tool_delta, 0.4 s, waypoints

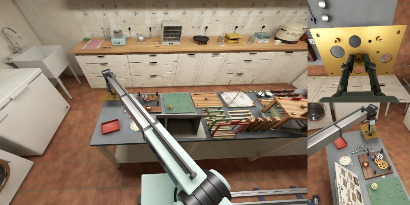R -399 786 841, 0 100 0, -100 0 -5, 28. Base. Head -2 48. Camera 900, 0 74 67, 100 0 0

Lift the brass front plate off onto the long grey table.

R501500575500500500472
